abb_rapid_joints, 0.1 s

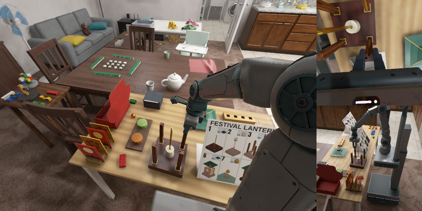R joints 3 8 22 125 5 46 -72, 413 133 202, 0 11 -99, 100 -6 -1, 17. Torso joints 509. Base. Camera 3 169 725, 70 16 -69, 23 -97 0
MoveAbsJ [3.2,7.8,21.6,125.1,4.5,45.7,-71.7], vmax, fine, tool0;
g_MoveTo 17.3;
Set_torso [509.1];
Set_base [0.0,0.0,0.0];

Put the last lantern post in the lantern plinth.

MoveAbsJ [2.9,9.0,21.5,125.8,4.0,43.7,-71.3], vmax, fine, tool0;
g_MoveTo 0.0;
